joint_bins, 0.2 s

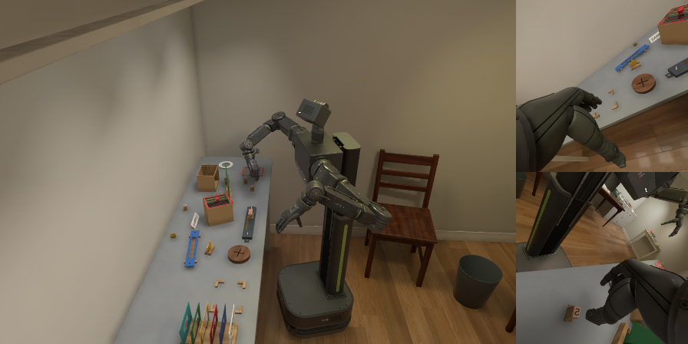R joints 93 86 -110 122 119 -63 -89, 333 -272 962, 10 4 -99, -35 94 0, 30, tips 12 10 105, 13 68 105, 6 37 62, -8 34 55, -18 33 50. L joints -64 59 93 137 89 -81 17, 302 421 1128, 0 0 -100, -100 0 0, 81, tips 13 10 103, 18 -89 104, 3 -90 105, -11 -90 102, -24 -88 86. Torso joints 765. Base. Camera 626 1552 2079, -15 -85 -50, -98 18 -2

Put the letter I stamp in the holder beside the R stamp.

125 151 132 118 131 119 128 94 128 128 128 128 128 128 128 128 128 128 128 128 128 128 128 128 128 128 128 128 128 128 255 128 128 128 128 128 128 128 128 128 128 128 128 128 128 128 128 128 128 128
